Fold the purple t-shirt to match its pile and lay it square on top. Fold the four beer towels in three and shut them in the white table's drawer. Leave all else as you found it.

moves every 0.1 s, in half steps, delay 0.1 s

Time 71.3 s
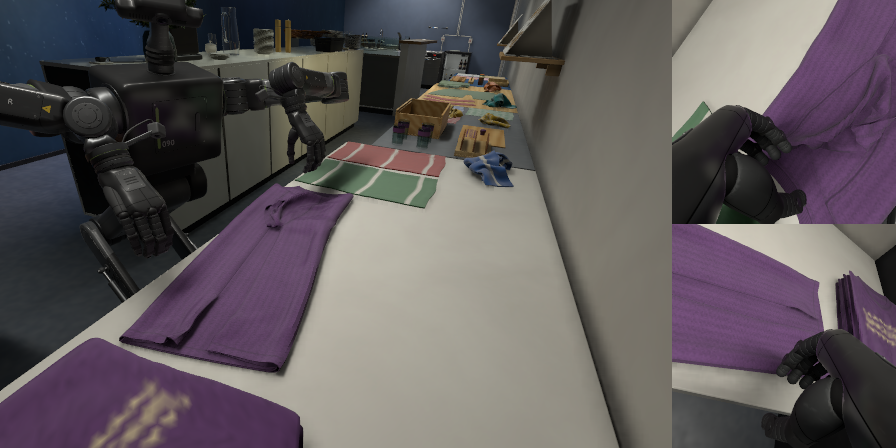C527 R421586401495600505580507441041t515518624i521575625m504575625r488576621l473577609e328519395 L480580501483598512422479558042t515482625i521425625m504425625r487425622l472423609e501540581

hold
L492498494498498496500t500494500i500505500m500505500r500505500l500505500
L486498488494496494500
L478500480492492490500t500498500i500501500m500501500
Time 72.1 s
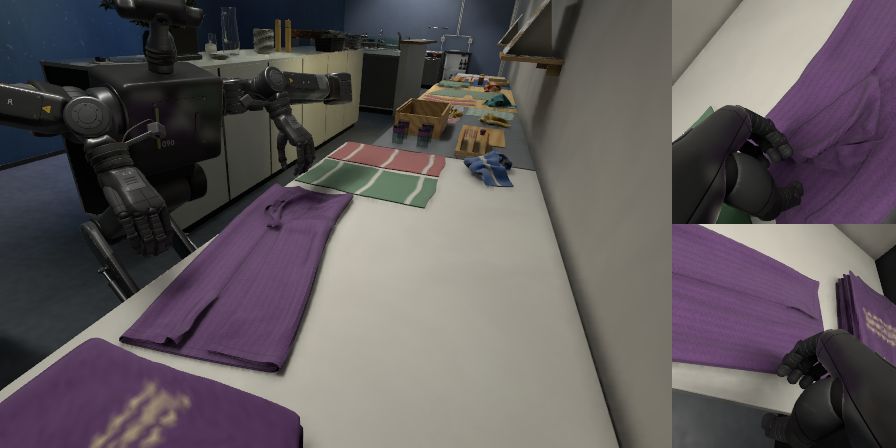C527 R421586401495600505580507441041t515518624i521575625m504575625r488576621l473577609e328519395 L474581493494600504415492553029t515474624i521431625m504429625r487430622l472428609e503539570

L469522467492492488500t500501500e499474424
L472524474494494490500e495470432
L478526478e495478448
L484530482e497492462
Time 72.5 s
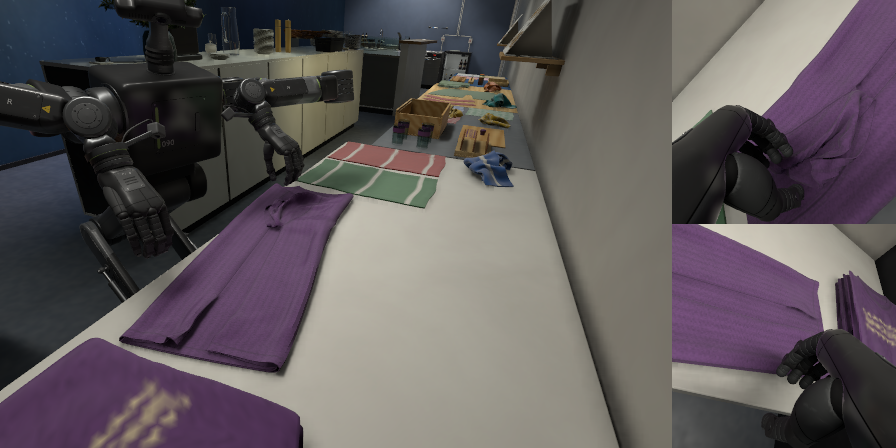C527 R421586400495600505580507441041t515518624i521575625m504575625r488576621l473577609e328519395 L468586486502600499412502548031t515476624i521430625m504430625r487430622l472428609e504535553

L490530488e497510470
L492526494
L496518498498500498500
L498508500
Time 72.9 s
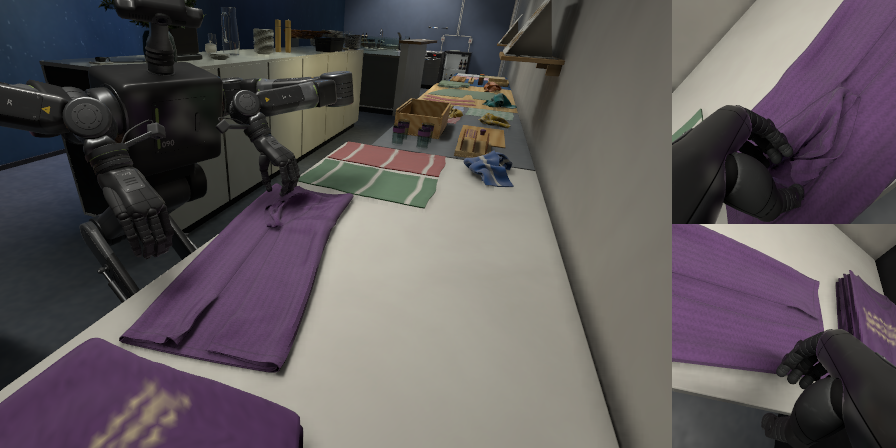C527 R421586400495600505580507441041t515518624i521575625m504575625r488576621l473577609e328519395 L466592483502600499412502548031t515476624i521430625m504430625r487430622l472428609e503535547

L498502502500500500500
hold
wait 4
L502498502
hold
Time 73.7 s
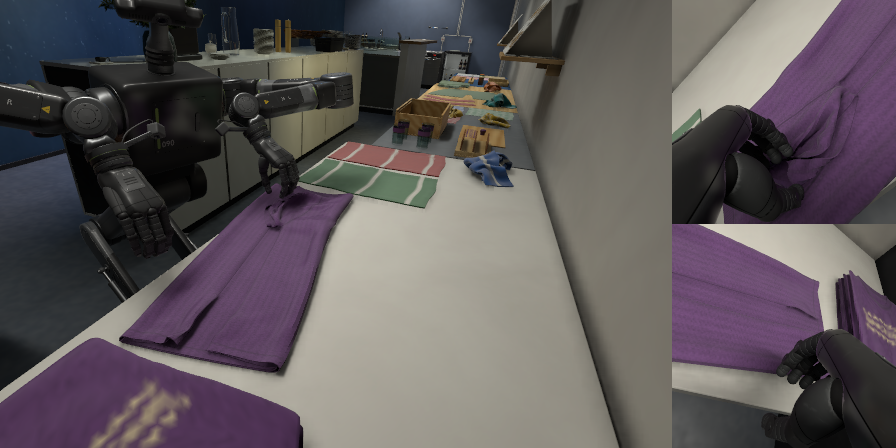C527 R421586400495600505580507441041t515518624i521575625m504575625r488576621l473577609e328519395 L466593483502600499412502548031t515476624i521430625m504430625r487430622l472428609e503536546

hold
hold
L500504502
L500508502
L500514502
